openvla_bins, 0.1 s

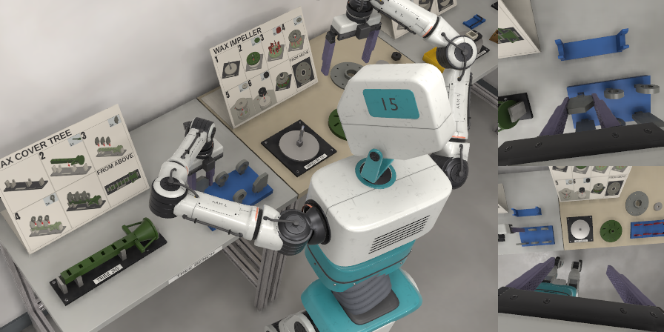R 276 -292 1791, -7 64 77, 89 -31 34, 128. L -150 63 1959, -7 64 77, 77 -46 45, 54. Base. Camera 1631, 7 -64 -77

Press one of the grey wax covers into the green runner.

128 128 128 128 128 128 255 129 122 121 128 128 128 88 128 128 128
